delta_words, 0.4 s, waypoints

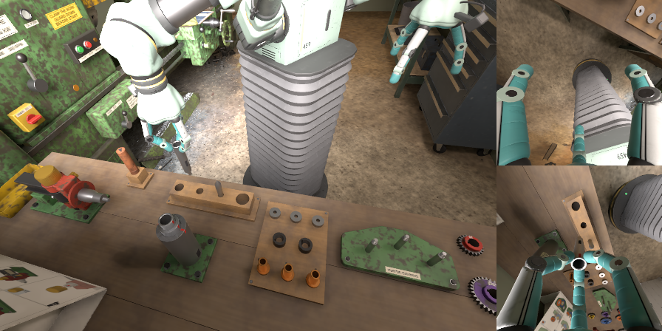R -199 367 407, 0 100 0, 93 0 36, 18, tips 0 -17 146, 14 8 146, -16 9 146. L 371 283 542, 0 100 0, -79 0 -62, 142, tips 0 82 147, 71 -41 147, -71 -41 147. Base. Camera 641, -6 75 66, 100 8 0

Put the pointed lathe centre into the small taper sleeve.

R left 6 up 57 near 90 ccw 18 close 15t500517492i479489487m521488487 L right 0 B500500500
